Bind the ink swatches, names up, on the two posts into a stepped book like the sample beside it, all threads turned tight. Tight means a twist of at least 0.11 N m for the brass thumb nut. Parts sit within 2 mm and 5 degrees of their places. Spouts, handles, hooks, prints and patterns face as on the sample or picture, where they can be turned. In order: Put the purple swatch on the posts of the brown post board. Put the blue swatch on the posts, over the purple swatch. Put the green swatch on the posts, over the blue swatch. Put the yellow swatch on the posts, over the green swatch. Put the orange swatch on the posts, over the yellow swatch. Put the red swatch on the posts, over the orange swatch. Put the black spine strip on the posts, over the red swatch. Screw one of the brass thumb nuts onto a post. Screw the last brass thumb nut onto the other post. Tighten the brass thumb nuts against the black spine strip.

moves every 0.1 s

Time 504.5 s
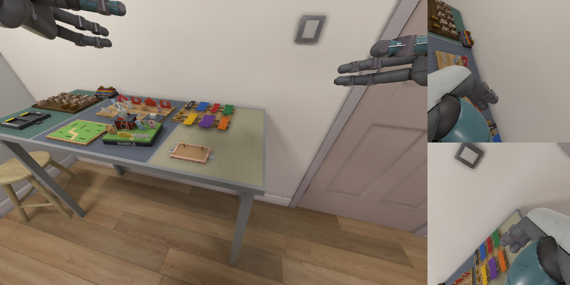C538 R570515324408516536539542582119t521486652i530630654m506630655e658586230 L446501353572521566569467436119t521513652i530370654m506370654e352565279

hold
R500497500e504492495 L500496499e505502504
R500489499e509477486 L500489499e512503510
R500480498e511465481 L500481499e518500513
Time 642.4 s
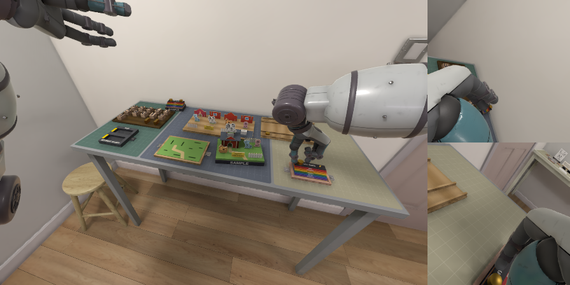C538 R584600351500600500600500502016t521533654i523583655m509555590e639516279 L447501357572520566569467435119t521514652i530370654m506370654e370580296

hold
Rm500500502
R500497500500495500500
R500492500500487500500m500500502
R500492500500474500500e513490482
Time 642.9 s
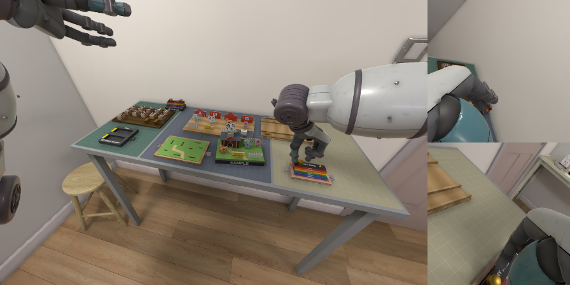C538 R584599351500600500599500511016t521533654i523584654m509555592e641515277 L447501357572520566569467435119t521514652i530370654m506370654e370580295

R500497500500459501500e522492470
R500499500500450501500
R501500499500448501500e535506452
R501500500500449501500
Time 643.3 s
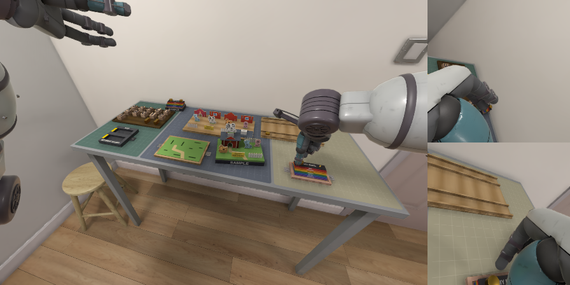C538 R584598351501600499570500571016t521533654i523584654m509555593e652514262 L447501357572520566569467435119t521514652i530370654m506370654e370580296

R500500500500450502500e530511451
R500500500501453502500
R500500500501458502500e518510465
R500501500500462502500e511502475
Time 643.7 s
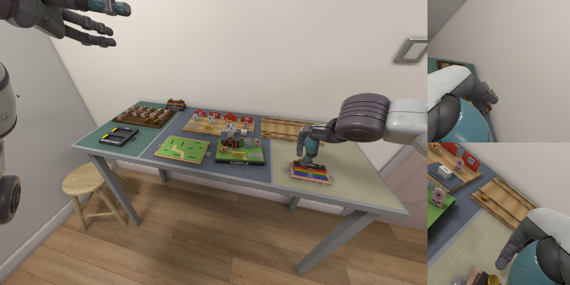C538 R584598351502600499508500600016t521533654i523584654m509555593e662518245 L447501357572520566569467435119t521514652i530370654m506370654e370581296

R500500500500465502500
R500500500500468502500e505500487
R501500500500470502500
R501499501500471502500e503511497
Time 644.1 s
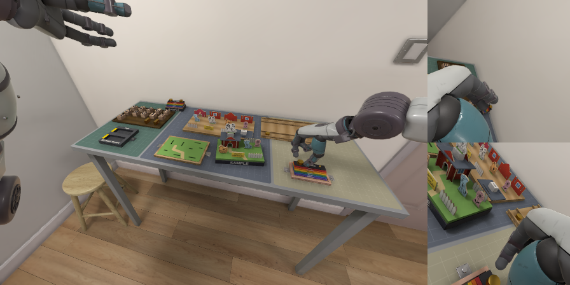C538 R584598351502600500459501591016t521533654i523584654m509555593e664518240 L447501357572520566569467435119t521514652i530370654m506370654e370581295

R500500501500471502500e503521501
R500500501499470502500e503528504
R500501500499470501500e501531510
R500501500499468501500e497527514 Le500500501
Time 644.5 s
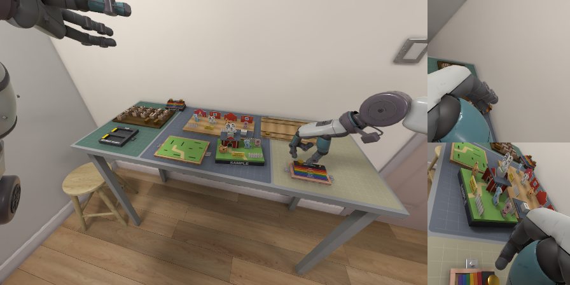C538 R584598351501600501424500565016t521533654i523584654m509555593e665528241 L447501357572520566569467435119t521514652i530370654m506370654e370580296

R499500500499464501500
R499499500499462501500
R499500500499457501500e484509535
R500501501499451500500
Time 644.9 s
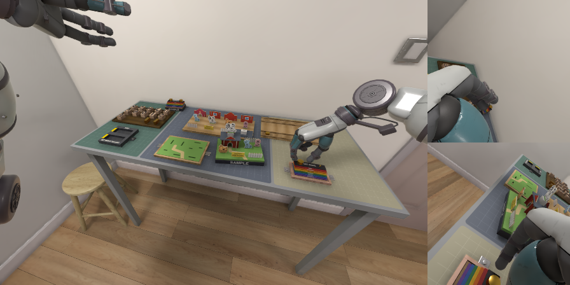C538 R585598351500600501401500512016t521533654i523584654m509555593e660535252 L447501357572521566569467436119t521514652i530370654m506370654e370580296

R500500501499448500500e473503547
R499500500498447500500
R499499500498447499500e467495547
R499501500498447498500e466491544
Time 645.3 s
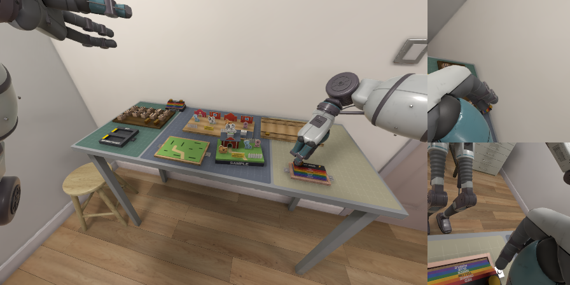C538 R585599351499600501421500438016t521533654i523584654m509555593e649537271 L447502357572521566569467436119t521514652i530370654m506370654e370581295

R499499501499447499500e468490538
R499499501499448499500e470484532
R500502500499458498500e475477524
R499505500499471498500e481476516
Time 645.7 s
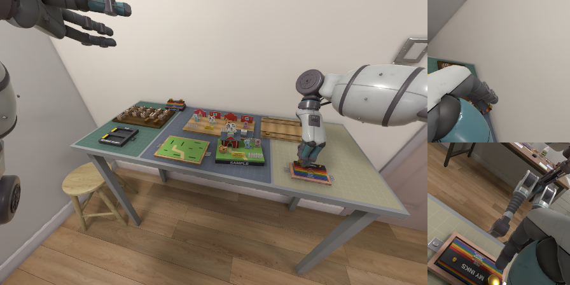C538 R585599351499600501483500401016t521533654i523584654m509555593e637530284 L447501357572521566569467436119t521514652i530370654m506370654e370580295

R500506499499485498500e488485510
R501503500500495498500
hold
R500500500500500500500
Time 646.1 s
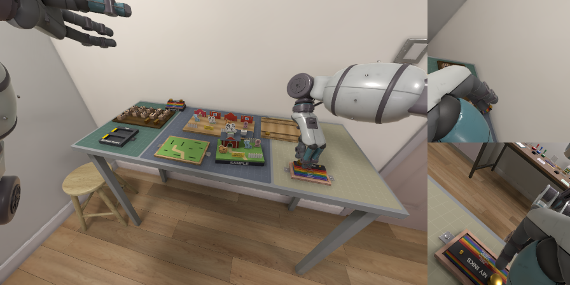C538 R585601351500600500497500400016t521533654i523584654m509555593e635526286 L447501357572520566569467435119t521514652i530370654m506370654e370581295

Rt500502499i499501500
Rt500506499i500497500
Rt500505500i500494501
Rt500507500i501490500
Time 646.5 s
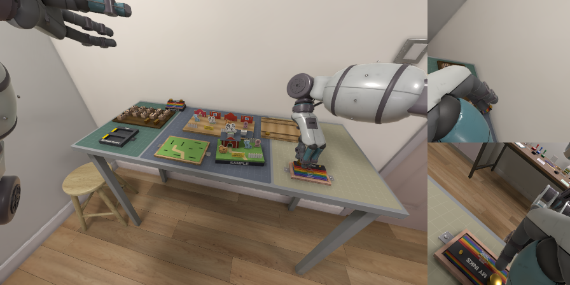C538 R584601351500600500497500400011t521537653i523582655m509555593e635526286 L447501357572520566569467435119t521514652i530370654m506370654e370581295

Rt500503500i500495500
Rt500501500i501495500
Rt500501499i500497499m500500499
Rt501503499i501495499m500499496
Rt501505499i501495499
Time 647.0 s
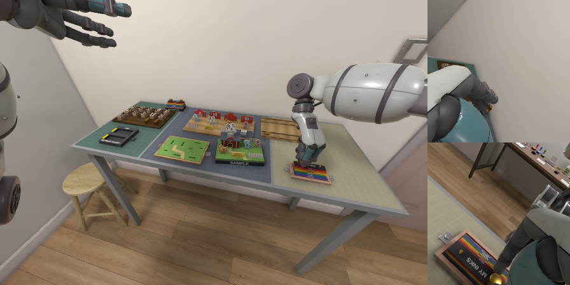C538 R584601351500600500497500400006t521539653i524575655m509554591e635526286 L447501357572520566569467435119t521514652i530370654m506370654e370581295

R500501500500509500500m500500496
R500501500500522500500m500500496
R501501500500535500500m500500496e514503487
R501501500501544500500m500500497
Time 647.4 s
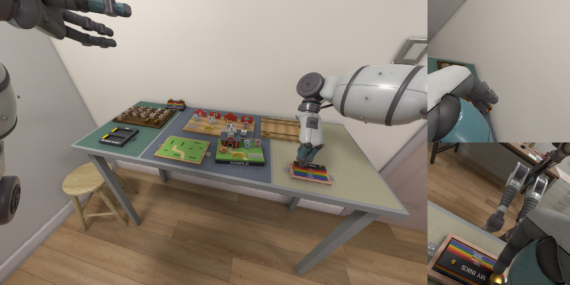C538 R584601351501600500459500409005t521539653i524575655m509554586e638527283 L447501357572520566569467435119t521514652i530370654m506370654e370581295

R501501500501549500500e527503471
R501501500500551501500
R500501500501551501500e531502461
R500502500501551501500e531498456
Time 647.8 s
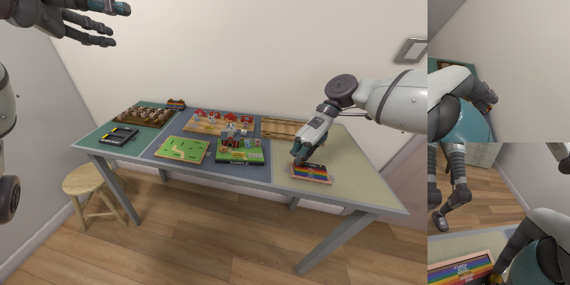C538 R584600351502600500408502462005t521539653i524575655m509554585e650528269 L447501357572520566569467435119t521514652i530370654m506370654e370580295

R500501499501552501500
R500501499501551501500e526495454
R500501499502547501500
R500501500502541501500e516489464
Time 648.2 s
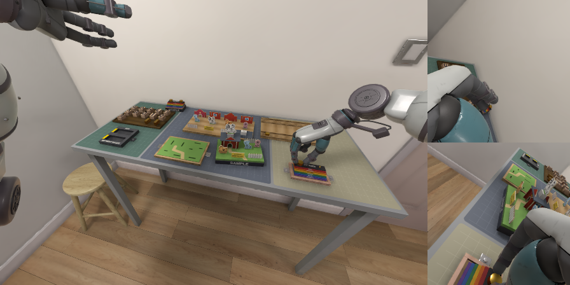C538 R584601352502600499406502533005t521539653i524575655m509554585e660526252 L447502357572520566569467435119t521514652i530370654m506370654e370581295

R500502500501537501500
R500501500501533501500
R500501500502529500500e504485484
R500501499501528500500e503489488
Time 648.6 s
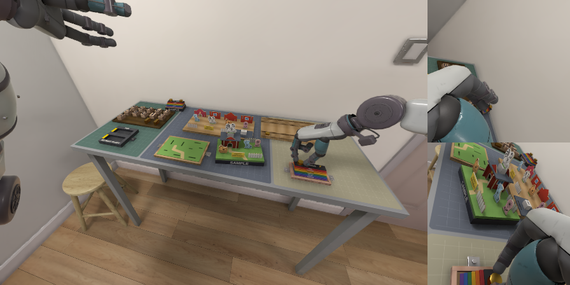C538 R585600352501600500432501573005t521539653i524575655m509554585e663520243 L447501357572520566569467435119t521514652i530370654m506370654e370581296

R499501499501528500500e504501490
R499502500501528500500e505515493
R500501500501528499500e504514496
R500501500501528499500
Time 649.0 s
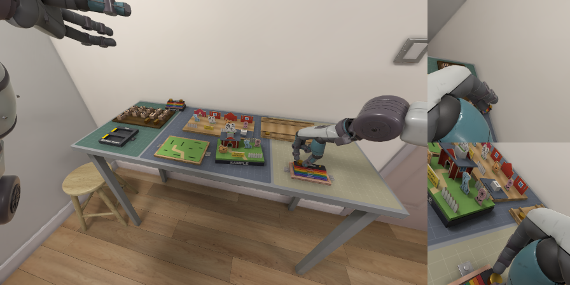C538 R584600351500600499468501595005t521539653i524575655m509554585e664522240 L447501357572521566569467435119t521514652i530370654m506370654e370580295

R499501500501530499500
R499500501501534499500
R500501500501536499500e491495520
R500501500500540499500
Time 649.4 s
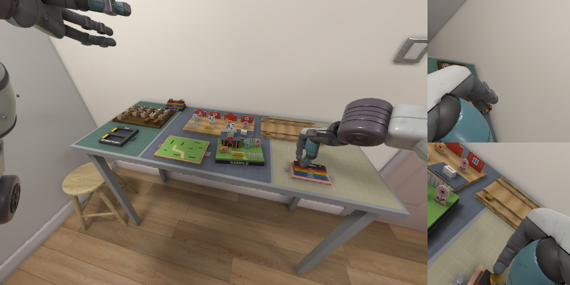C538 R584600351499600500518500598005t521539653i524575655m509554585e663522245 L447501357572520566569467435119t521514652i530370654m506370654e370580296

R499500500500545499500
R499500500500549498500e474491547
R499501500500550498500e468489551
R499500501500545498500
